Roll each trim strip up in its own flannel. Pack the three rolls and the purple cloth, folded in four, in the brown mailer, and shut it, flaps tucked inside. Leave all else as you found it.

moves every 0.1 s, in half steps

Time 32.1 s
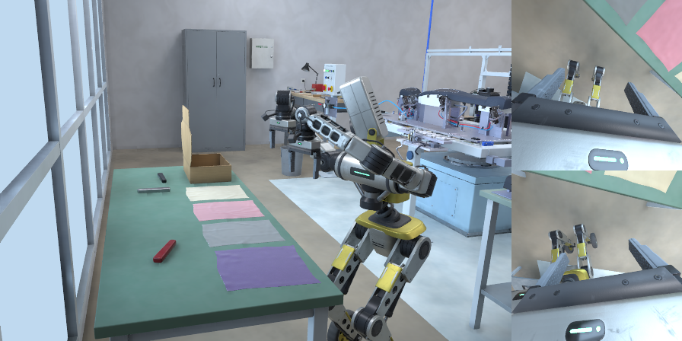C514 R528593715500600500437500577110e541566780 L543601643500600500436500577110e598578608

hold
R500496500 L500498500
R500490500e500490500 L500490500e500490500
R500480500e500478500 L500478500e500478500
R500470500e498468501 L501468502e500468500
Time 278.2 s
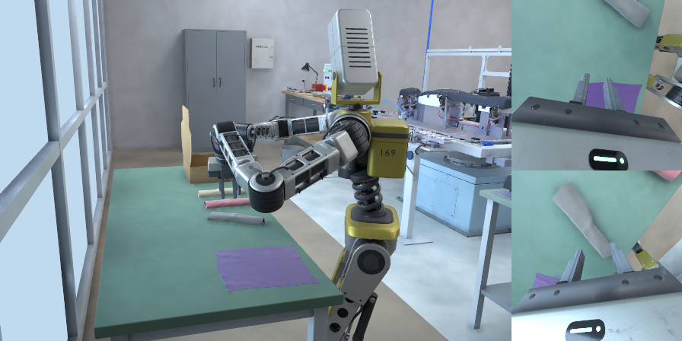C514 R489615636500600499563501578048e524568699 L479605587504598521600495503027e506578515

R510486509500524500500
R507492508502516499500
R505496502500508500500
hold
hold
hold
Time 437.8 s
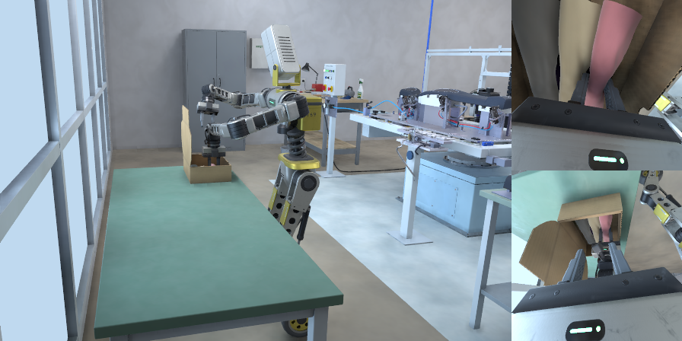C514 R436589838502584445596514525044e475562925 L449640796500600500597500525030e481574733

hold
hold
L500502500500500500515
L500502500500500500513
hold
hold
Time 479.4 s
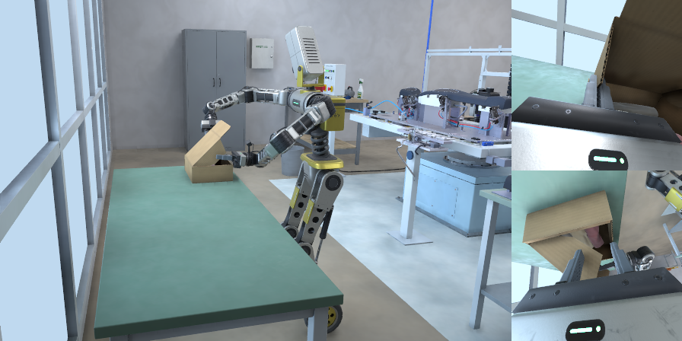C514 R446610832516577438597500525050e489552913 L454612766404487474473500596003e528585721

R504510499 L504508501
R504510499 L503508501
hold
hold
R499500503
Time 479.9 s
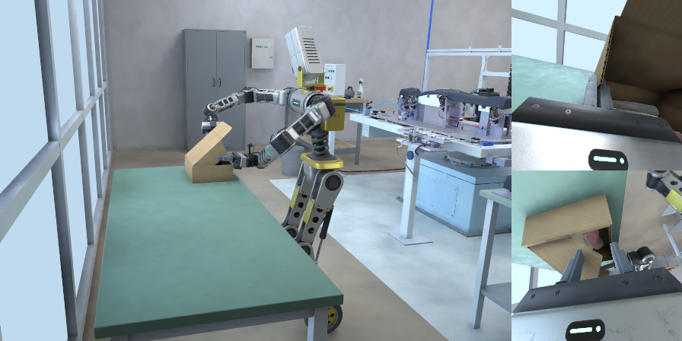C514 R446612832516577438597500525050e489553913 L454613766404486474473500596003e529586721

R496492512
R493482522
R489468523503500501500
R487460524508500504500
R487454517516500509500
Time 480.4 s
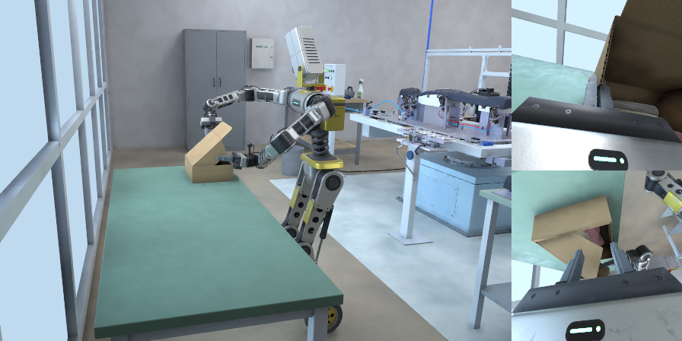C514 R444605836515579440597501526050e490550915 L454613766404487474473500596003e529586721

R491454510523500511500
R491454505527500512500
R491452505528500514500
R491452503528500514500
R490452501527502512500e496448470
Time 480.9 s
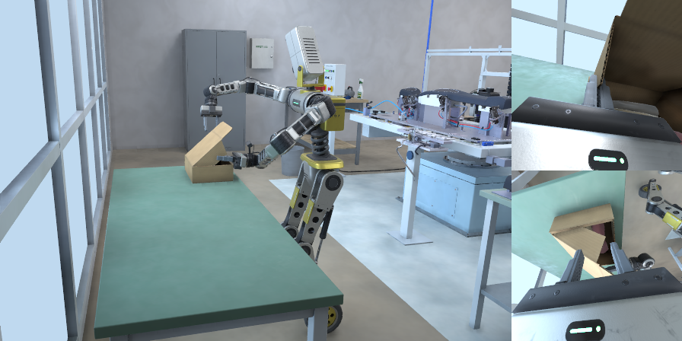C514 R442593838505592460596506526050e490538911 L454613766404487474473500596003e529586721

R489450493527502512500
R490448484527502512500
R493452473527502510500
R497460465527502510500
R503476461522502507500
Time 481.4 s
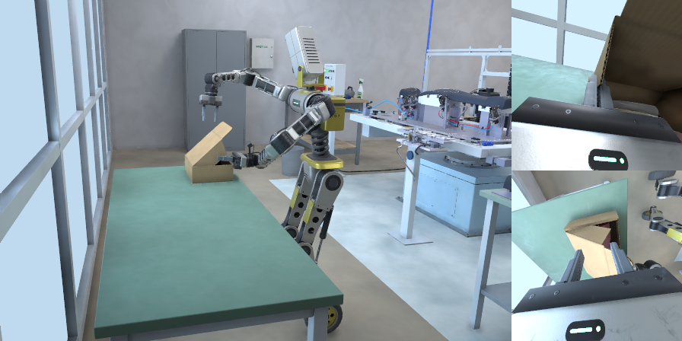C514 R440580833495599485596509526050e488525898 L454613766404487474473500596003e529586721

R507490459515502506500
R510500454510500503500
R513502447507500502500
R517504439505500502500
R519504438505500502500e498490444
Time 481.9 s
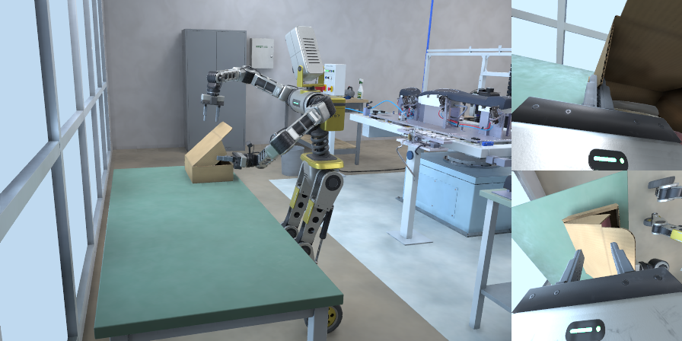C514 R443579820491599494596510526050e486522884 L454613766404487474473500596003e529586721

R515504446e500490449
R512504460503500501500e500496462
R507502478
hold
hold
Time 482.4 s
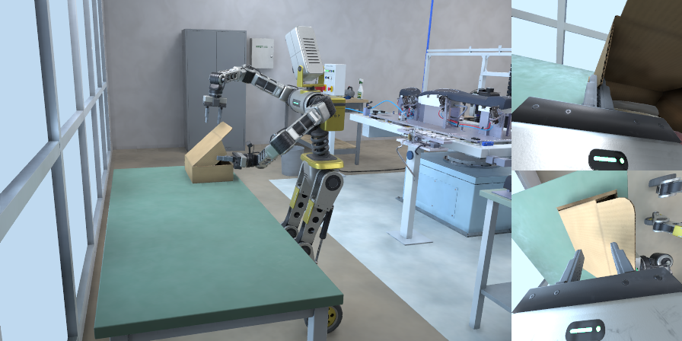C514 R446579811490599497596510526050e486521876 L454613766404487474473500596003e529586721

hold
hold
R503504501501502502500
R505506502499502504500
R508510504498500505500
R510512505498500507500
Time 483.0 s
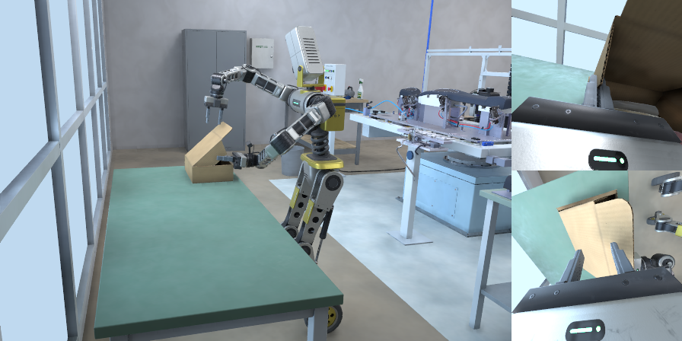C514 R447581811488599496596513526050e487520878 L454613766404487474473500596003e529586721

R512514504499502509500
R511514502499502509500
R510516503498500507500
R510518503498500507500
R510520503498500507500
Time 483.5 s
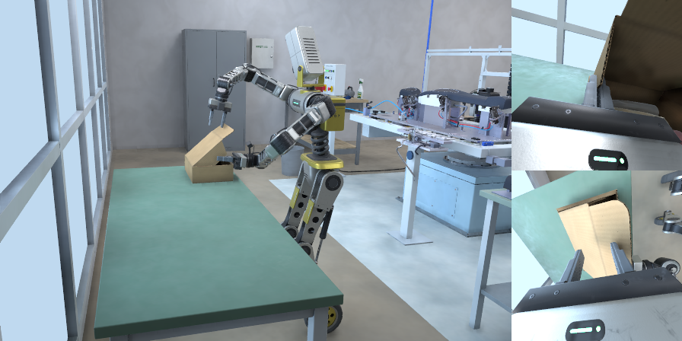C514 R450584812480598495595521525050e487519881 L455614766404487474473500596003e529586721

R510522503498500507500
R507524502498500507500
R504526501499500509500 L500496500503502501506
R504528499497500510500
R502528499497500510500
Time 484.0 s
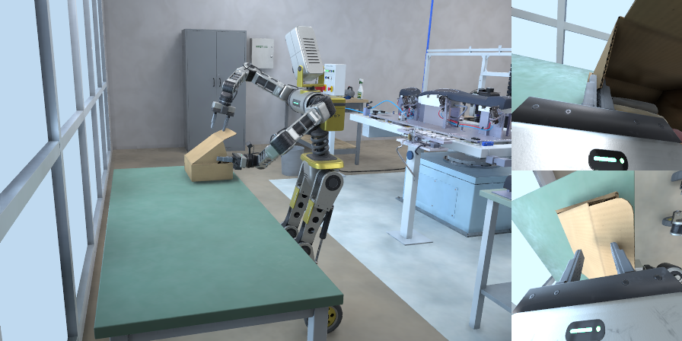C514 R452589813473596493593528525050e488519884 L454614766404487474473500596004e529586721

R500528500496500508500 L499496504502502499506
R497528499498500507500
R492530496498500507500
R486528496 L501496502501502502500
R484526497 L501496504
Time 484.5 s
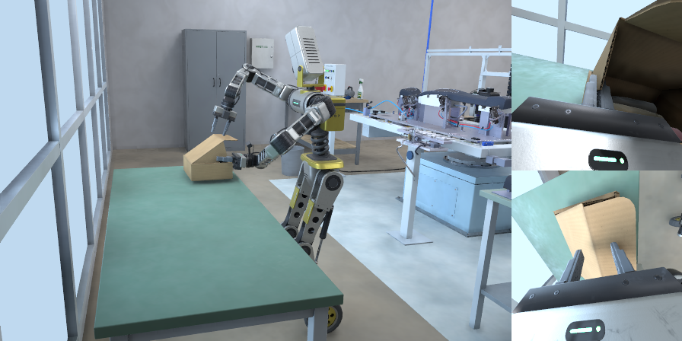C514 R452594813469595492592532525050e487520884 L454614766404488473473500596004e529586721

R482524496
R481522494500502500500
R481522494501502497500 L502498506501504502506
R481520494502500493500
R483520493501500491500 L503496508501504502506
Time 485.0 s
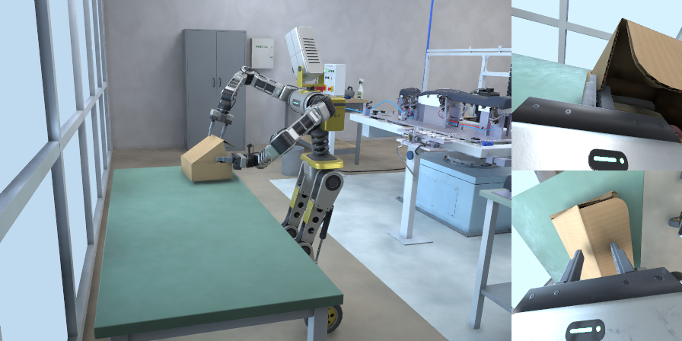C514 R448598812473596493593528525050e485524881 L454614765405488472472501596005e529586721

R485516494502500493500
R488514496501500496500
hold
L501498508501506502506
hold
